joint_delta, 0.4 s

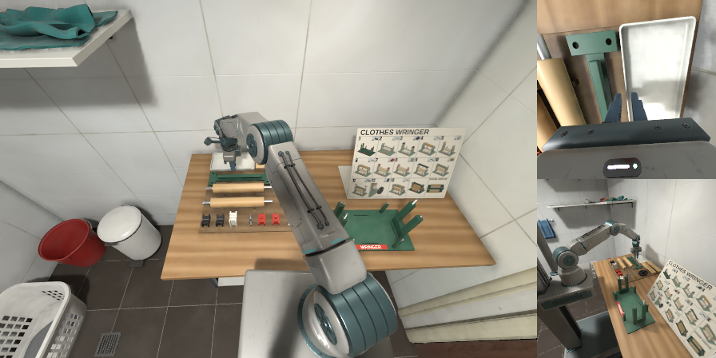R joints -24 69 11 55 -12 57 -57, 656 329 828, 0 0 -100, 100 4 0, 17. Torso joints 562. Base. Camera -1 152 1567, 62 1 -78, 2 -100 0

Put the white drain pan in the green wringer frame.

R499520498491498488500500 B500500500
